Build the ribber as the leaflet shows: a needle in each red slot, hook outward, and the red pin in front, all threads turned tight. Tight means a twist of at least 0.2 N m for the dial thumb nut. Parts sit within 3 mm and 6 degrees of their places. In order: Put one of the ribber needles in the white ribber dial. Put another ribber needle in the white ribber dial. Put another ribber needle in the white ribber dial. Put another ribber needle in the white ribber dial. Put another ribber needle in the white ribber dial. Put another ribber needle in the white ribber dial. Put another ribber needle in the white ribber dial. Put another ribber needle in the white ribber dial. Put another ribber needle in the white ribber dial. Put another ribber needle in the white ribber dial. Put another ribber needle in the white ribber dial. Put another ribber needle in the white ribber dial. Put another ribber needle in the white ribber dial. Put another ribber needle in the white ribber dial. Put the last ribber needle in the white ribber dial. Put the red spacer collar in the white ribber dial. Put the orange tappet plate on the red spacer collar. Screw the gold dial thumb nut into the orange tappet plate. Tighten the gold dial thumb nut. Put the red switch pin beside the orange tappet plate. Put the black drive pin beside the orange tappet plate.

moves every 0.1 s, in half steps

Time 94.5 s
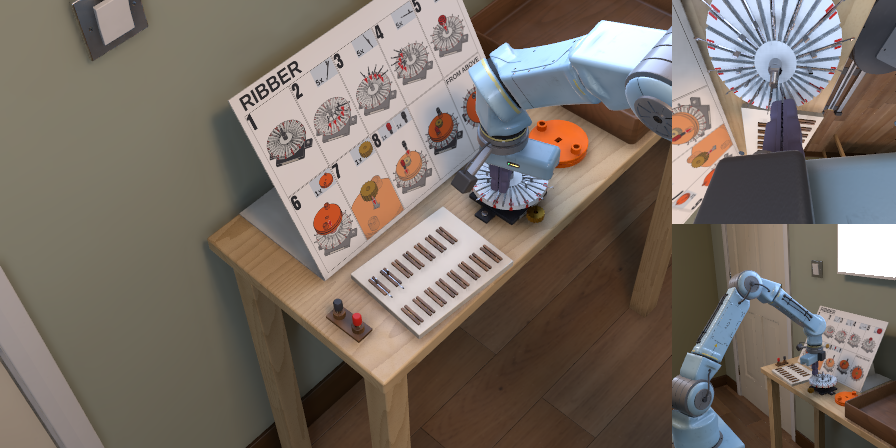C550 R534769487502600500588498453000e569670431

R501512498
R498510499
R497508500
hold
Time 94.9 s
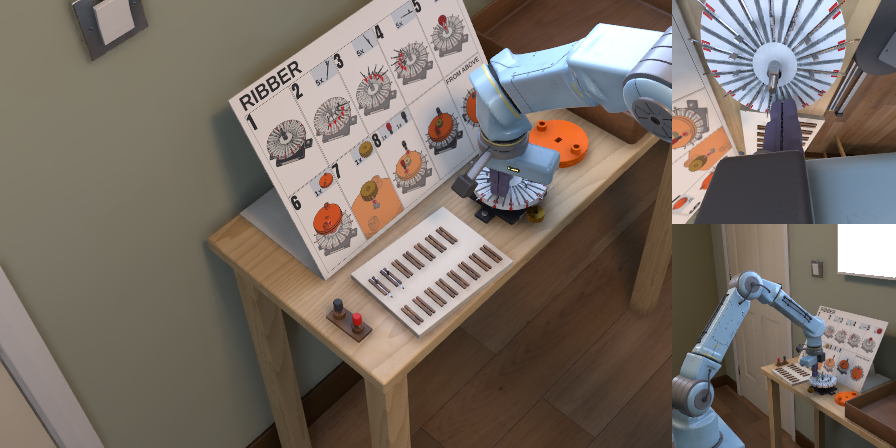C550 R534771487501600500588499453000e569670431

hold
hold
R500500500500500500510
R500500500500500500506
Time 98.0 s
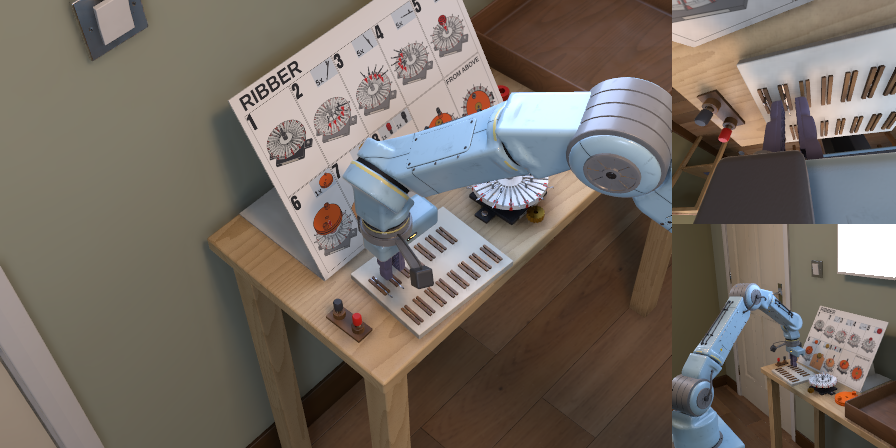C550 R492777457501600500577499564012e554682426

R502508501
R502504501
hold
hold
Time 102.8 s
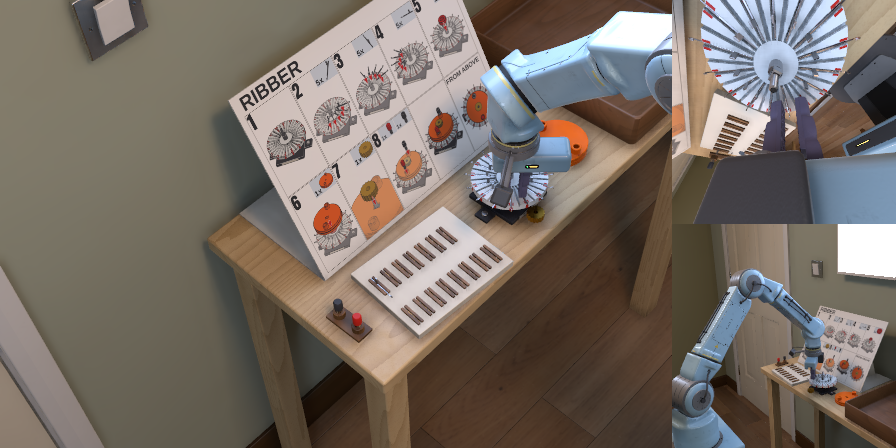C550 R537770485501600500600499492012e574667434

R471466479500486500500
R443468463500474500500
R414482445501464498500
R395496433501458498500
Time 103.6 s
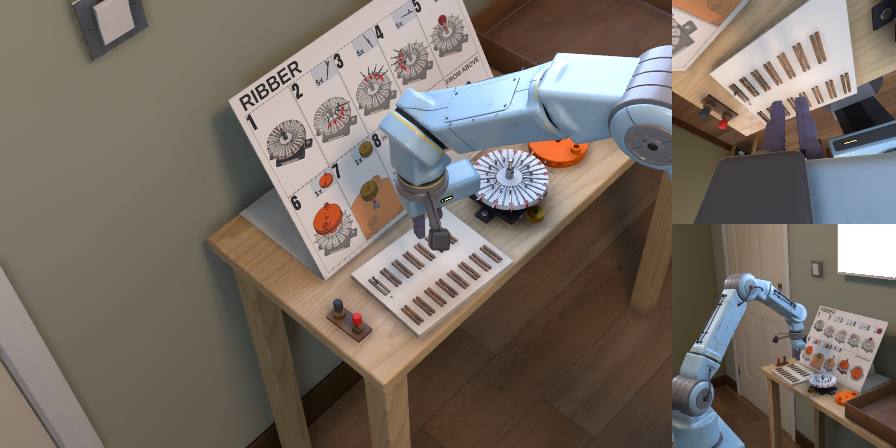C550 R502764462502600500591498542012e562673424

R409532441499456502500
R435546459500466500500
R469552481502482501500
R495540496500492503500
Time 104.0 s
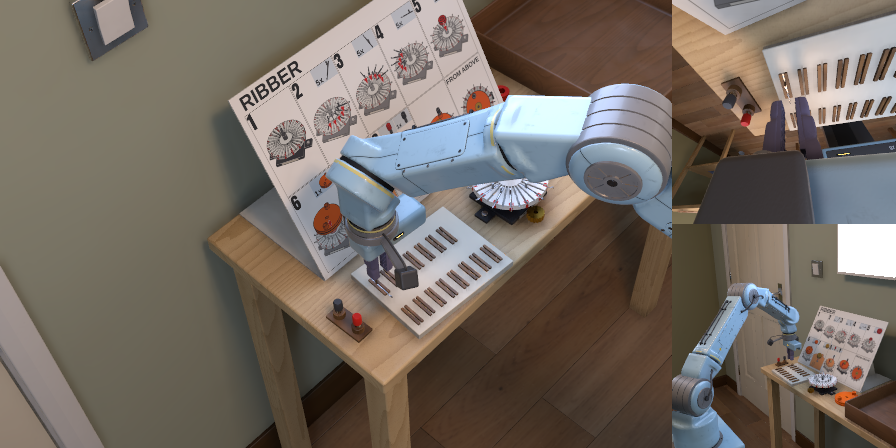C550 R488773453501600500578499563012e553682423

hold
hold
R500500500
hold
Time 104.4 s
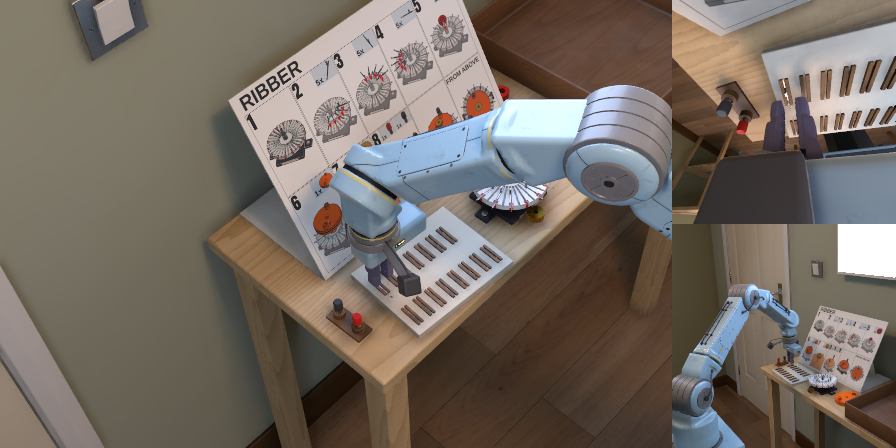C550 R488775453500600500577499564012e553683424

hold
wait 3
R502508501
R502514501
R503514502
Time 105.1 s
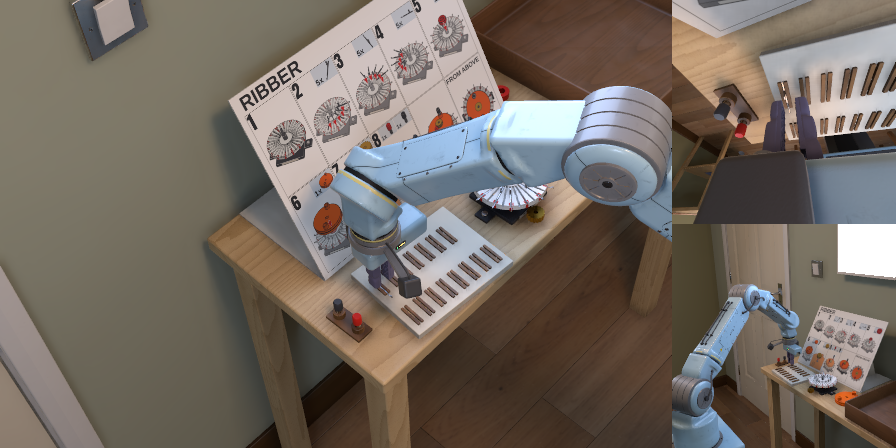C550 R488777453500600500577500564012e552684424

R503510502
hold
hold
R500500500500500500488
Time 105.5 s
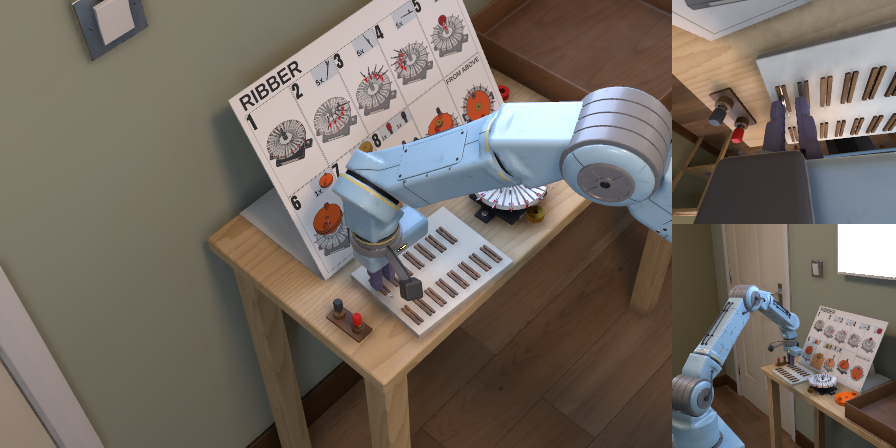C550 R489778454500600500577500564012e552684425

hold
hold
hold
hold
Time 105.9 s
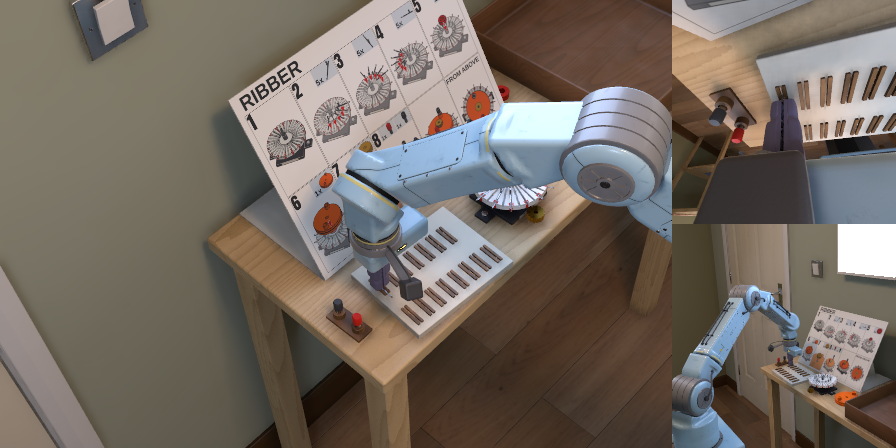C550 R489778454500600500577500564000e552684425

hold
hold
hold
R500470500
R505440504500502500500
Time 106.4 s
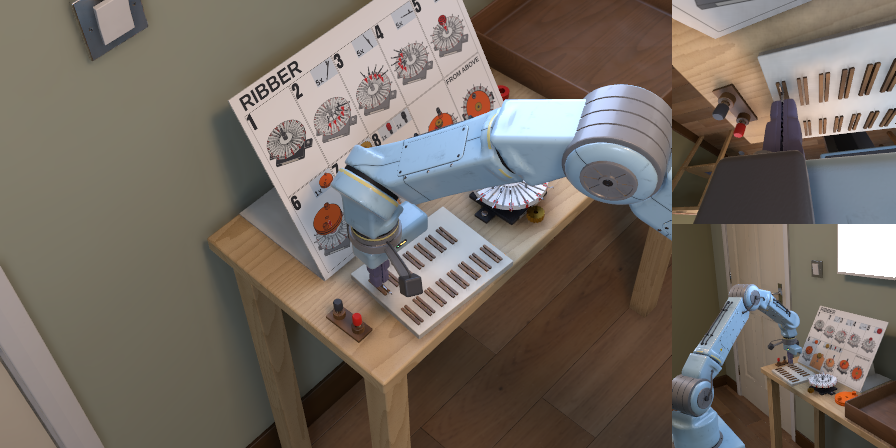C550 R489774454500600500577500564000e553683424

R529428518500508500500
R558438536498514499500e544452496
R584462551500518500500e551452507
R597486558501518498500
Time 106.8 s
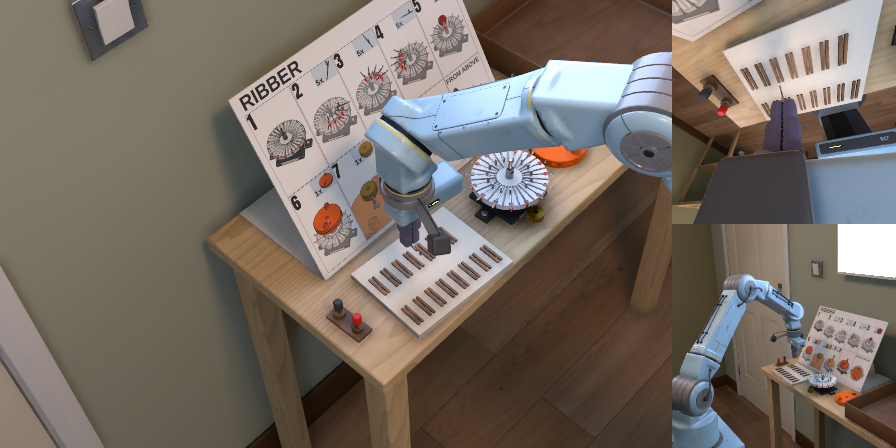C550 R503763462500600500584500555000e562673424

R603500563501518498500
R606500563500518500500
R604500562500518500500
R603502563498518499500
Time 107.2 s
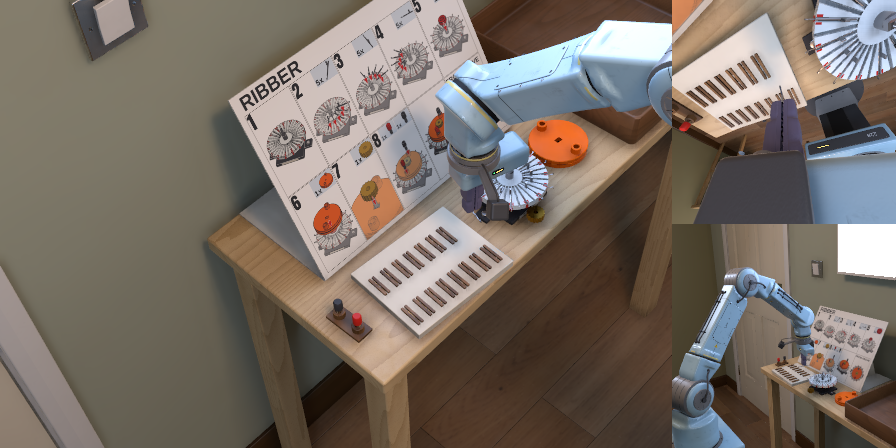C550 R525763476501600500590499543000e573666429

R600506561498518499500
R589512555501516498500
R560522537501510498500
R531530519
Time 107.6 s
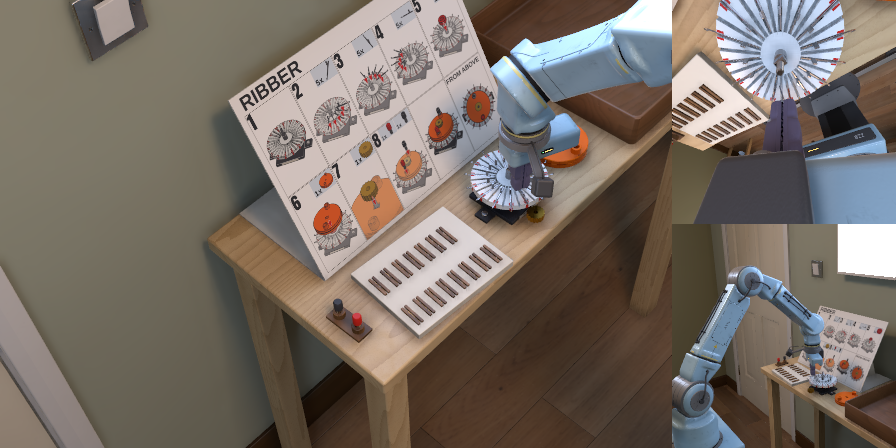C550 R541767485501600500594499534000e580664435

R511524506
hold
hold
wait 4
R500502500
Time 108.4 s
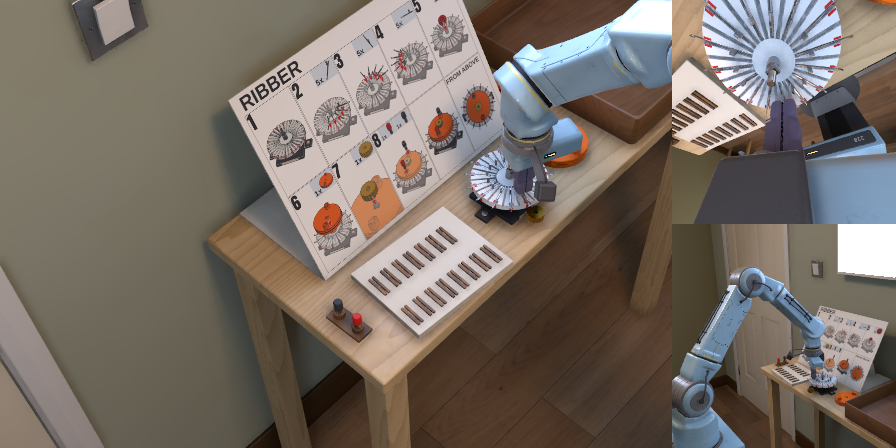C550 R542769486501600500594499534000e580665436

R498506499500502503500
R498508499
R500508500
R499506502
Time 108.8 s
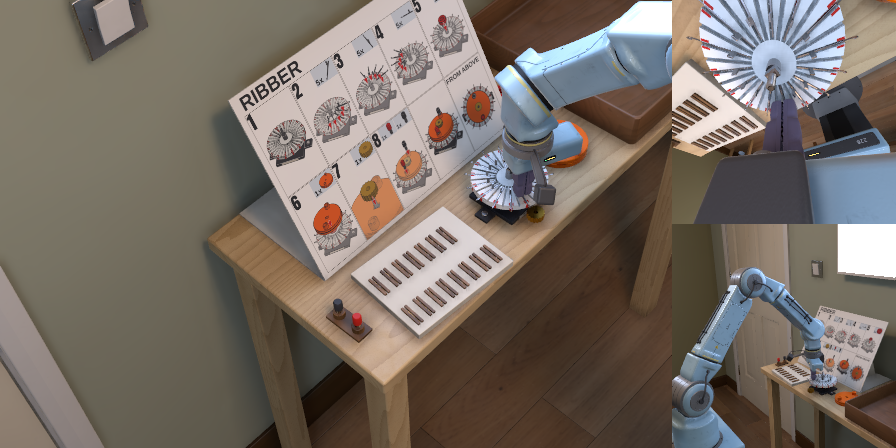C550 R542771486500600500594500533000e580665437

R498506499
hold
hold
hold
R498500499500498500510
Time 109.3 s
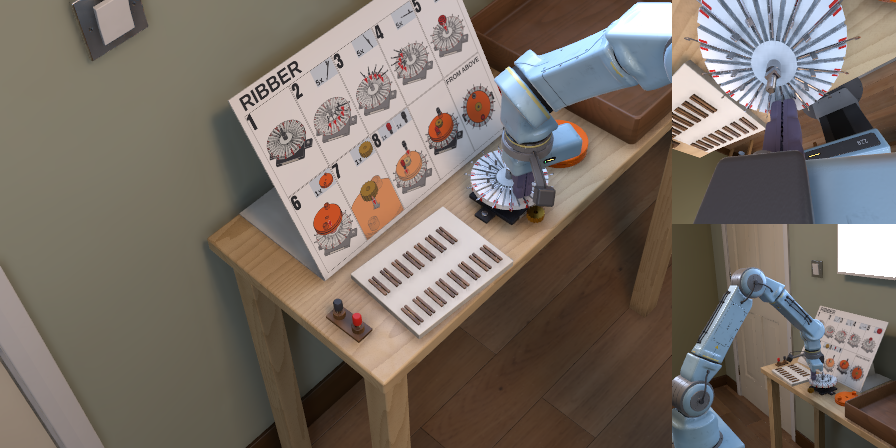C550 R542771486500600500594500533000e579665437

R498500499500498500506
R499500502500500500500
hold
R500496500
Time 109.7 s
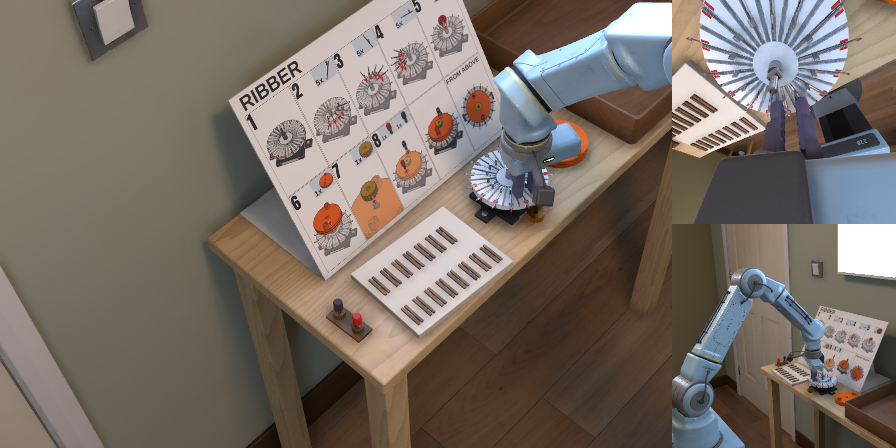C550 R542771486500600500594500534012e579665437

R501488496
R503476505500488500524
R507464523502464501500
R515466552503440502500
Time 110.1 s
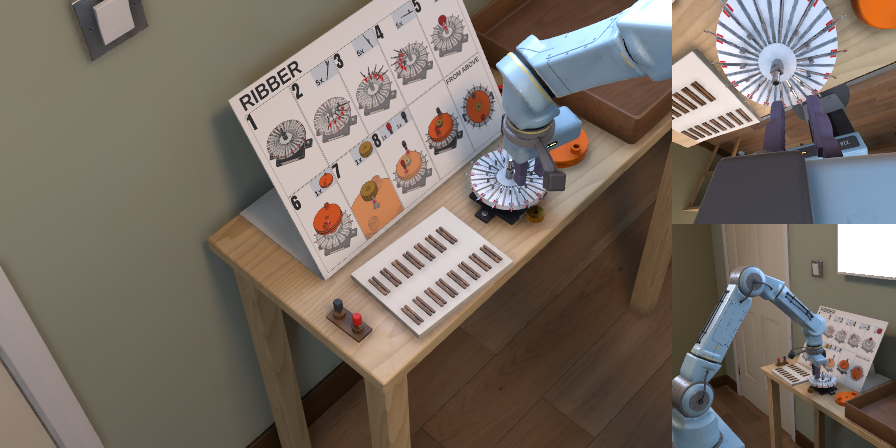C550 R543765489499600501587500550029e582664437

R522480579505422504500
R528496594505412504500
R528500594505412504500
R528500594505412507500
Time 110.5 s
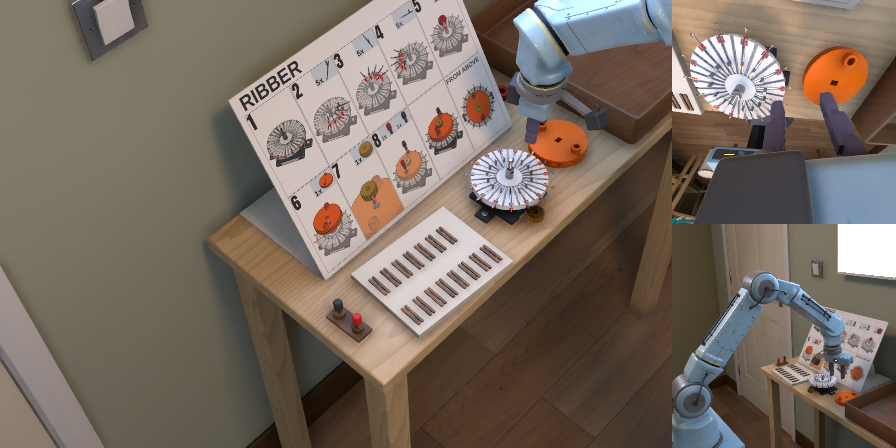C550 R548764508495600502539500592036e590667450

R526500589502414507500
R526500587501416506500
R520500587501418506500
R515500588501418506500
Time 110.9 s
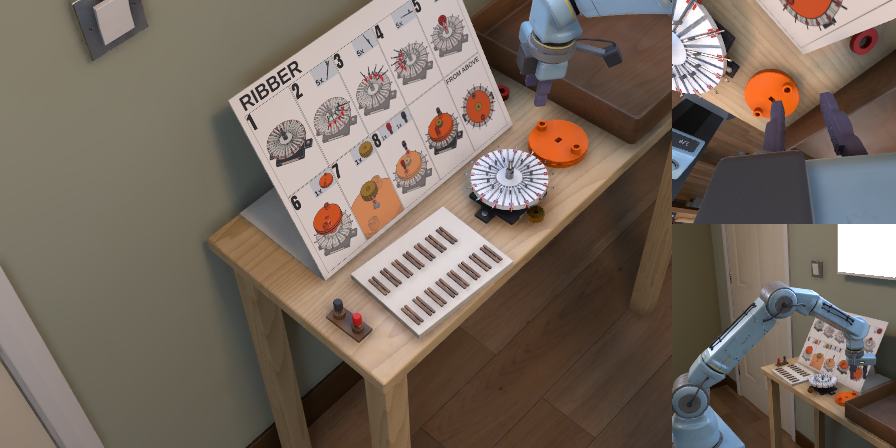C550 R553764527490600497477500597036e599676466

R502500581498424506500e526570574
R484500569499438504500e506574563
R474500561499446504500
R468500551499462502500
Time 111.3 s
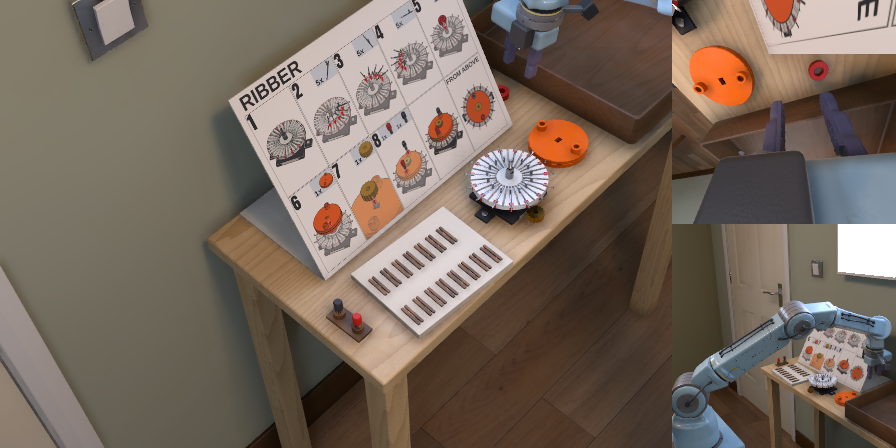C550 R550764542490599491436500577036e600692479

R467502542499482502500
R473500525
hold
R496500502
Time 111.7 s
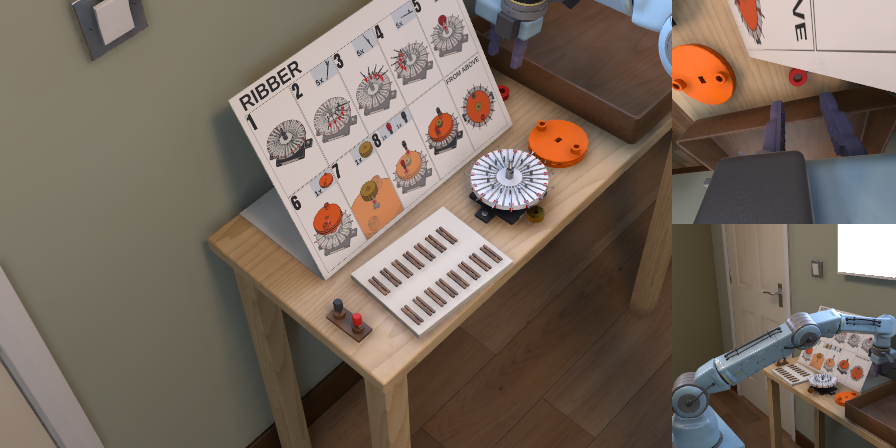C550 R546764547490599490433500574036e594702483

hold
hold
hold
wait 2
R502518501
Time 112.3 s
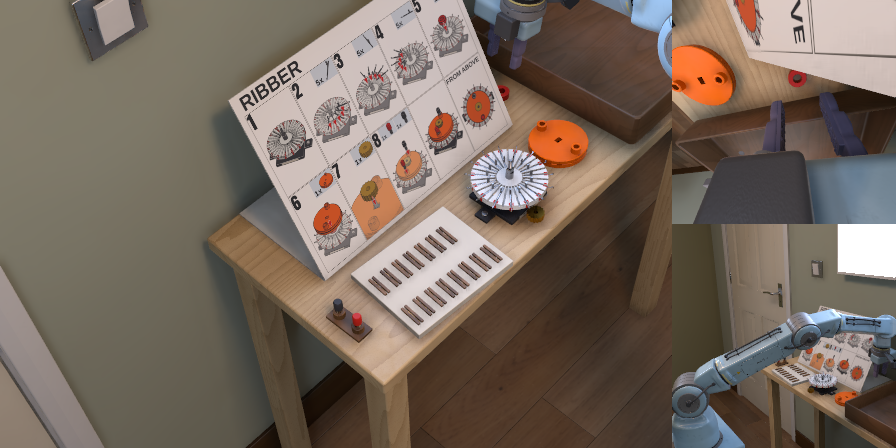C550 R545764547490599491433500574036e594702483

R503536502
R503550502501502498500
R502552501
R500550500
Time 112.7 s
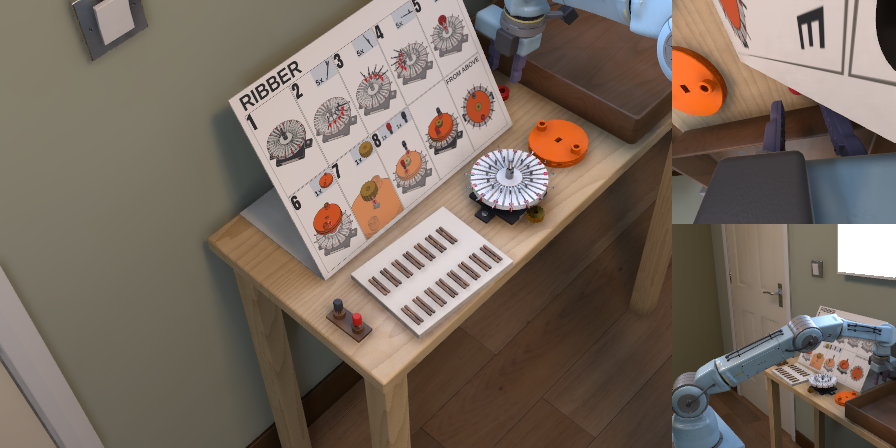C550 R546773547490599491434500575036e595705484

R499546502
R497530500
R499518502
R498510503
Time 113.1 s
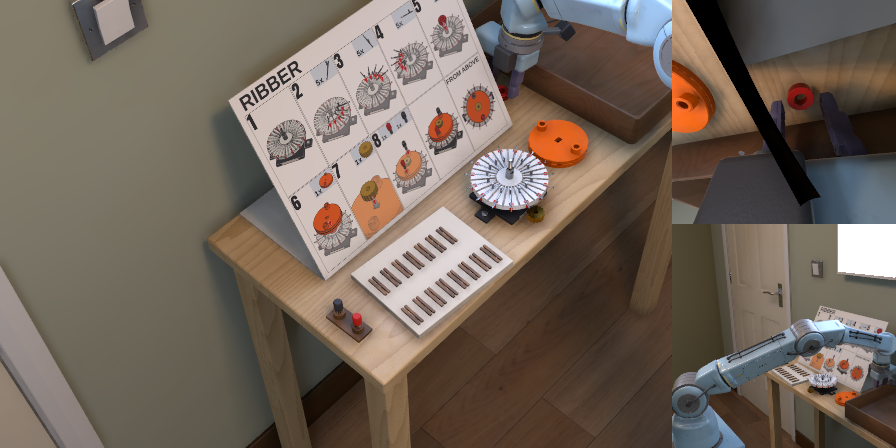C550 R546780547490599491434500575036e594708486

R496508505
hold
hold
R500498500500500500489
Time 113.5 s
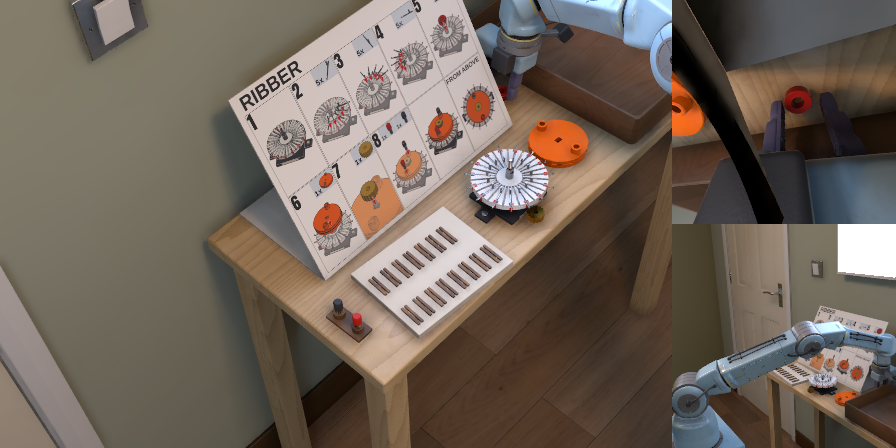C550 R545781548490599491434500575036e594710486

hold
hold
hold
hold
hold
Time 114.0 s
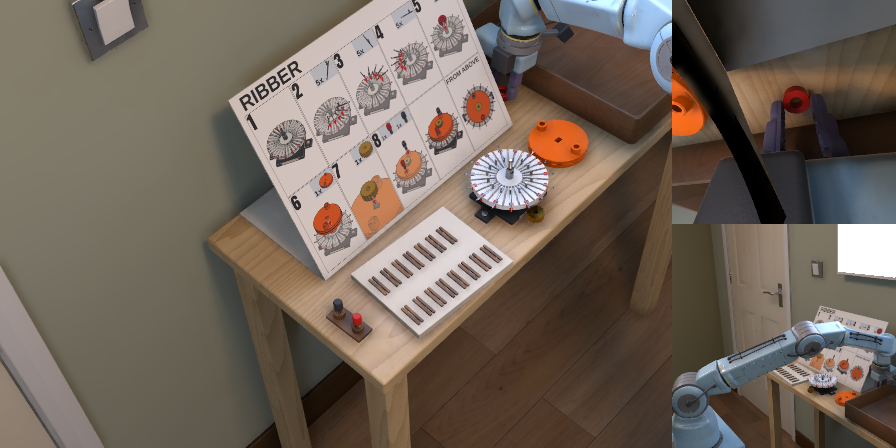C550 R545781548490599491434500575027e594710486

R500472500
R500438500500502500500
R499408492502520501500
R496402479499540502500
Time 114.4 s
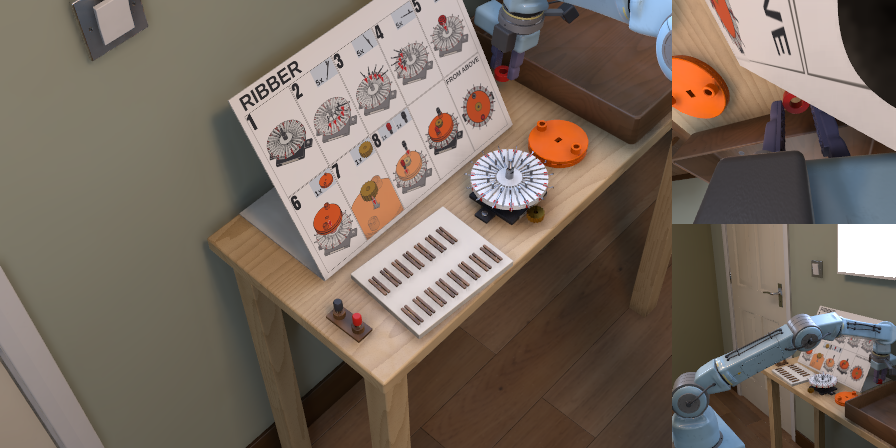C550 R545767547489599493442499581027e594704484

R493426457499550502500
R490468436500552500500
R488486422500554500500
R487492410500560500500e485416425
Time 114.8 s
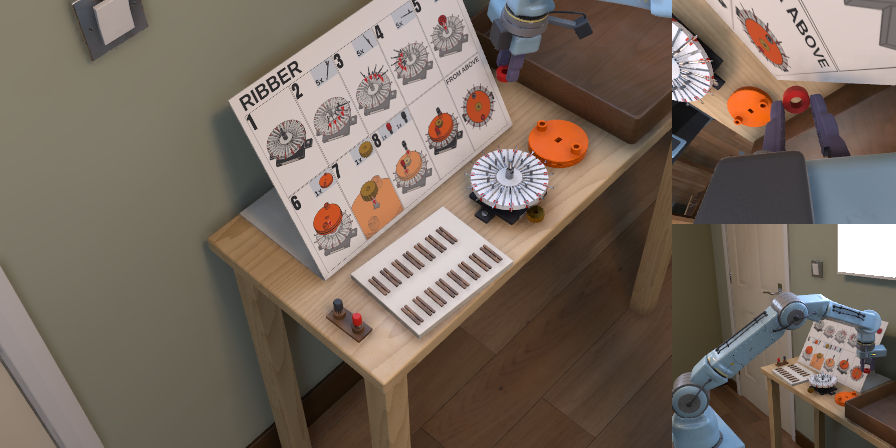C550 R543759533486599498478499598027e597685473

R482498400498568499500e465418406
R480498390500574500500e464424400
R485498386500578500500e473432402
R486500385499578502500e474444403
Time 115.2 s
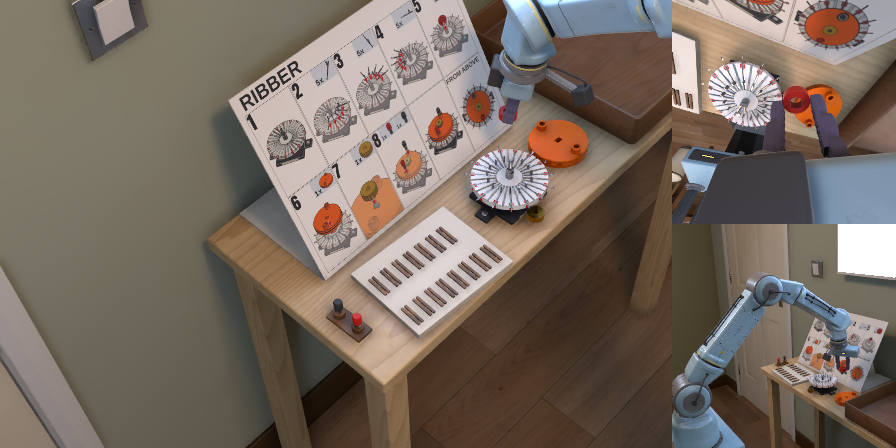C550 R539759509487599505534499594027e590669453

R484502391497574500500e475456409
R487504416498554499500
R492508445498532499500
R495508473498514499500
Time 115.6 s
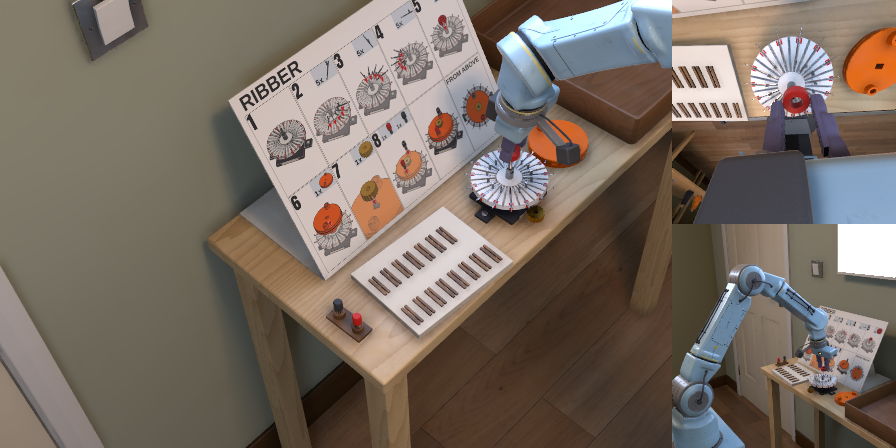C550 R537760494490599509563500578027e586662438

R497504490
hold
R500500500500500500500
hold
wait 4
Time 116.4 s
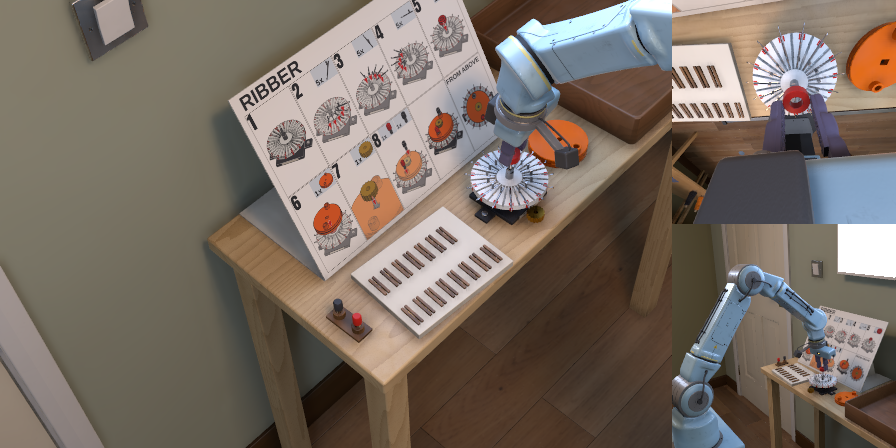C550 R537760492490599509565500576027e585662437

R500512500
R502522501
R502528501
R500526500
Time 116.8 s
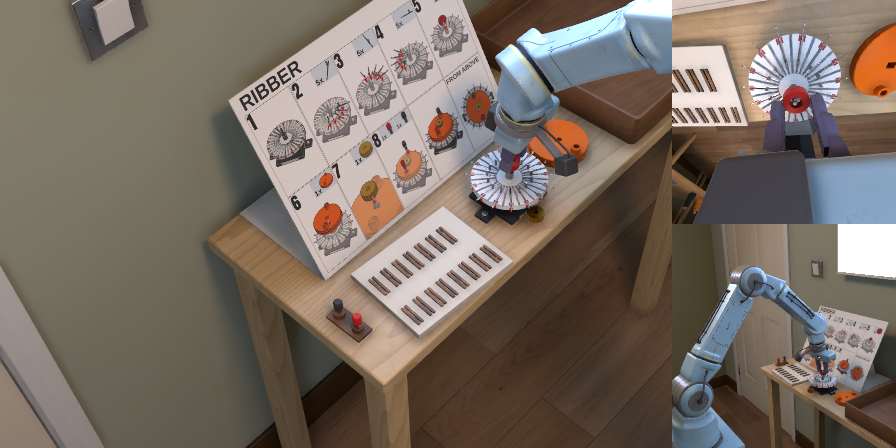C550 R537764493490599509565500576027e584663438

R498528499
R500526500
R500520500
R500516500
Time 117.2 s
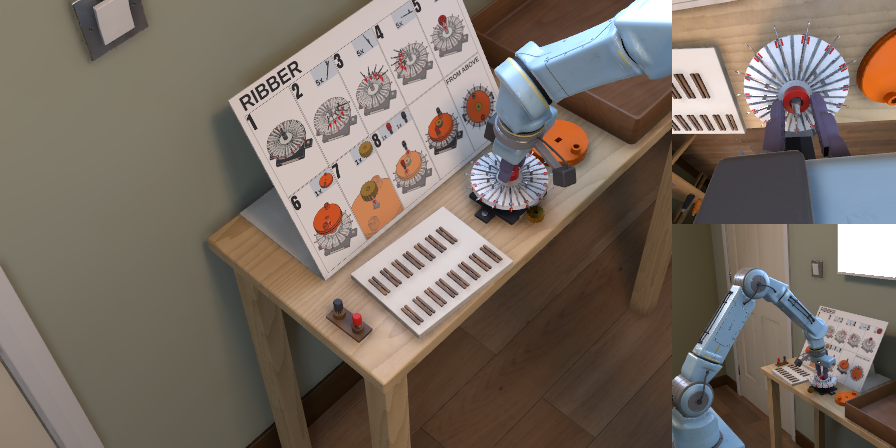C550 R537770492490599509564500576027e582665440

hold
hold
hold
R499502502500500500503
hold
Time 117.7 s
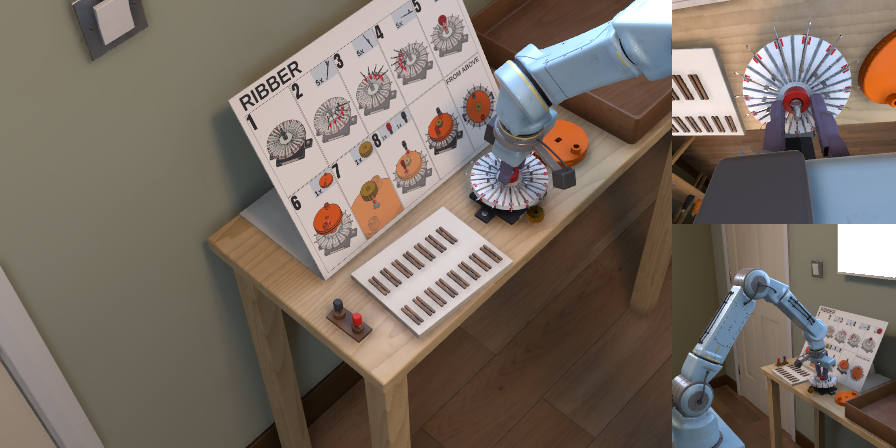C550 R537770492490599509565500576028e582666441

hold
hold
hold
hold
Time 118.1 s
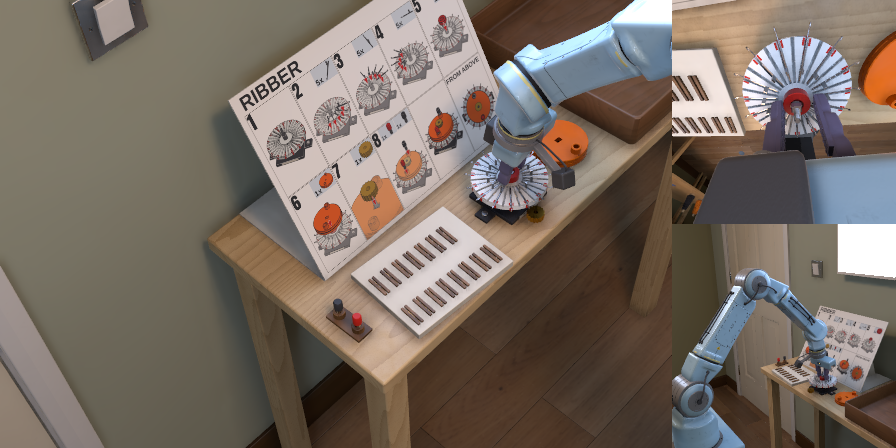C550 R537771492490599509565500576030e582666441

R500488500
R501472498500500500495
R502452501498504499500
R506442512495508496500
